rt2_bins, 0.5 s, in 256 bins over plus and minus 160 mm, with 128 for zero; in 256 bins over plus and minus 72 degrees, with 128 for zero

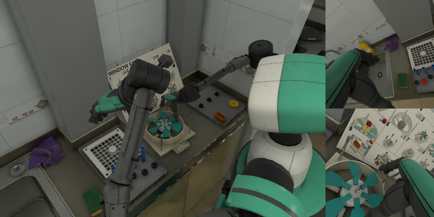R 496 -243 905, 7 0 -100, 91 -42 6, 96, tips 15 -12 123, 23 103 125, 6 104 125, -10 40 66, -22 39 59. L 424 172 1247, 0 0 -100, -100 0 0, 96, tips 15 12 123, 21 -106 124, 4 -106 125, -13 -107 122, -28 -104 102. Base. Camera 110 507 1719, 36 -64 -69, -87 -49 1

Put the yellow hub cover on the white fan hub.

0 96 78 151 128 129 124 60 128 141 129 129 117 128 128 117 128 128 128 128 128 128 128 128 128 128 128 128 128 0 128 128 128 128 128 128 128 128 128 128 128 128 128 128 128 128 128 128
